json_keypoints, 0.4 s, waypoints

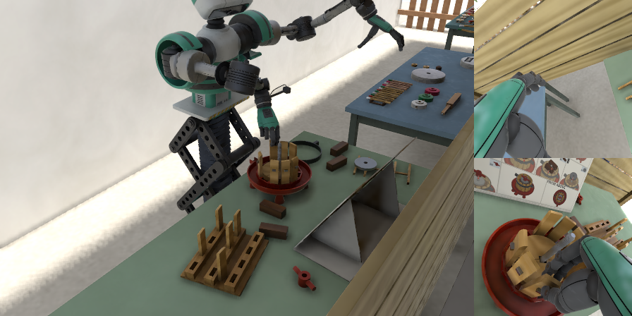R 288 -8 919, 4 4 -100, 76 -65 0, 5, tips 15 35 124, 24 55 126, 6 55 125, -10 44 56, -22 42 51. L 485 457 1193, -1 0 -100, -94 -34 1, 96, tips 15 32 111, 21 -125 111, 4 -125 113, -12 -126 108, -30 -122 88. Base. Camera 1065 -1177 1695, -54 66 -52, 78 62 -3
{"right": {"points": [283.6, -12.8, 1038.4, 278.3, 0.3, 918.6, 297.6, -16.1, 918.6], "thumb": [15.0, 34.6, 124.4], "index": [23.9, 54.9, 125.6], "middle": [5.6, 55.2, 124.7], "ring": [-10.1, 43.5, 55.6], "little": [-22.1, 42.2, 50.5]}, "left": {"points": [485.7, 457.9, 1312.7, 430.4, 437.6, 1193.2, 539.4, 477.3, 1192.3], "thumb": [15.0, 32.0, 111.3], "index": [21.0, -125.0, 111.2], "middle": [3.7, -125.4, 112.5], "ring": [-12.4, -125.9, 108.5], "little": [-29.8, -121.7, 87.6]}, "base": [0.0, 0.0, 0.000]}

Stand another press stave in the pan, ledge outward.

{"right": {"points": [290.8, -10.3, 1031.8, 285.1, -1.6, 911.9, 300.4, -14.5, 911.9], "thumb": [19.4, 60.8, 114.1], "index": [20.3, 40.3, 119.6], "middle": [5.6, 44.2, 119.7], "ring": [-10.4, 42.9, 55.9], "little": [-21.8, 42.2, 50.5]}, "left": {"points": [485.5, 457.6, 1312.6, 430.2, 437.4, 1193.1, 539.2, 477.0, 1192.1], "thumb": [15.1, 31.9, 111.5], "index": [20.9, -124.7, 111.7], "middle": [3.8, -125.2, 111.8], "ring": [-12.5, -126.5, 108.6], "little": [-29.8, -121.8, 87.6]}, "base": [0.0, 0.1, 0.000]}
